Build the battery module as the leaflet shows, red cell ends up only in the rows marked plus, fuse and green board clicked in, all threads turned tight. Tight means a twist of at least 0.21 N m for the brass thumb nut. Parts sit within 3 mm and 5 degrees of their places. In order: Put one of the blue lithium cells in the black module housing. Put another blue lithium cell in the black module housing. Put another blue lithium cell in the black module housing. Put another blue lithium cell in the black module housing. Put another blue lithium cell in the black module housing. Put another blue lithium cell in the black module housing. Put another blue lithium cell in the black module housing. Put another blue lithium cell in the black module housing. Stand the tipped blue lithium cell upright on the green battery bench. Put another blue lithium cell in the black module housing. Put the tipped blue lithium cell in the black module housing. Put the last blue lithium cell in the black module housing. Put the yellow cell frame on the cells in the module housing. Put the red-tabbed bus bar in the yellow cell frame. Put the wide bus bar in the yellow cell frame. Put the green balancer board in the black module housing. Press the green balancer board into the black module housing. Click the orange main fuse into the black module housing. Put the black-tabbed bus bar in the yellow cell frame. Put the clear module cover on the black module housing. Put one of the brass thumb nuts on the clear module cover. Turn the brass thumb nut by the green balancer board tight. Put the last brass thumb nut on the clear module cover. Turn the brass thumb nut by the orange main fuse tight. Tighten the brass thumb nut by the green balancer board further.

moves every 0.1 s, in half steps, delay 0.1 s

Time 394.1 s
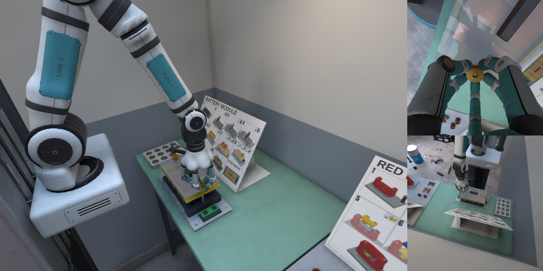C529 R483632402500600501599500511026t500479648i520493648m512517648r487518648l479493648e437480383

R498500500500522500500t500510494i488504492m492488491r510485491l517505491
R498500498500526500500t500514493i484506490m489485489r513481489l522506489
R498500498500528500500t500514492i483507489m487484488r512480487l523506487
R498498500500528500500t500516491i481508488m485483487r511478486l524506486
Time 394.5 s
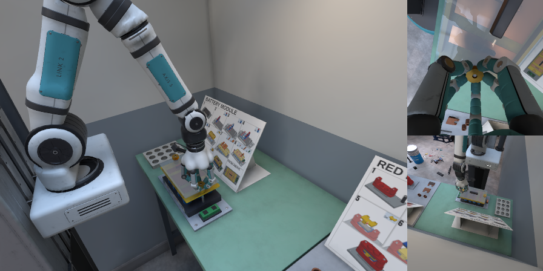C529 R483632402500600500600500494024t500480647i518493646m513515647r490518647l481495647e438480383

R498498500500528500500t500517490i479509486m482482485r511475484l526505484
R498498500500528500500m481483485r510474484l526503484
R498498500500528500500i480511487r508474484
R498498498500528500500i482513487m480485485r507473484l527500484
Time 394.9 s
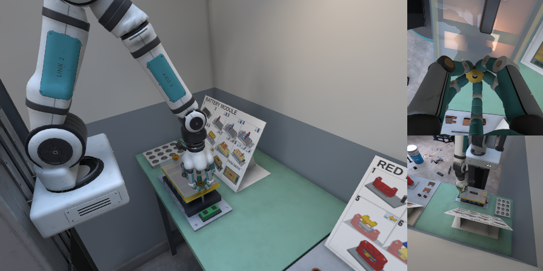C529 R483632402500600500597500476023t500481646i517491646m514513646r492519647l480497647e438480384

R498498498502528500500i482514487m479486485l528498484
R498498500502522500500i483515487m477488485r507472484l528497485
R498498500500516500500i483517488l528495485
R498498500500512500500i484517488m475489486r506472484l529493485
